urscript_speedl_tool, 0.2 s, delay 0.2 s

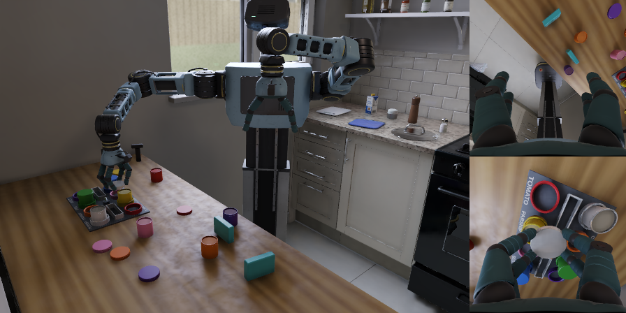R -427 545 1179, 1 100 1, -54 1 -84, 35, tips 20 -24 129, 19 28 131, -19 28 131, -19 -25 130. L 97 269 957, 0 100 0, -99 0 11, 112, tips 19 66 131, 19 -66 131, -19 -66 131, -19 66 131. Base. Camera 648, 0 35 94, 100 0 0

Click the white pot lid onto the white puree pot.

speedl(in_tool([0.039, 0.164, 0.030, 0.03, -0.01, 0.16]), a=5) # right
rq_move(207) # right
set_thumb([0.000, 0.000, 0.000]) # right
set_index([0.000, 0.000, 0.000]) # right
set_middle([0.000, 0.000, 0.000]) # right
set_ring([0.000, 0.000, 0.000]) # right
speedl(in_tool([0.000, 0.000, 0.000, 0.00, 0.00, 0.00]), a=5) # left
rq_move(0) # left
set_thumb([0.000, 0.000, 0.000]) # left
set_index([0.000, 0.000, 0.000]) # left
set_middle([0.000, 0.000, 0.000]) # left
set_ring([0.000, 0.000, 0.000]) # left
set_base([0.000, 0.000, 0.00])
